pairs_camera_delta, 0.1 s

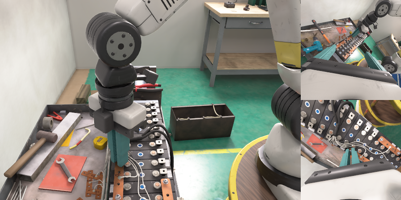R -67 125 525, -3 85 52, 78 34 -52, 8. L 24 141 205, -25 7 97, 76 -60 24, 110. Camera 1392, 3 -85 -52

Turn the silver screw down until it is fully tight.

R: position x=+0 y=+1 z=+0 rotation rx=-0.7 ry=+23.0 rz=+14.1 grip=-8 | L: position x=+0 y=+0 z=+0
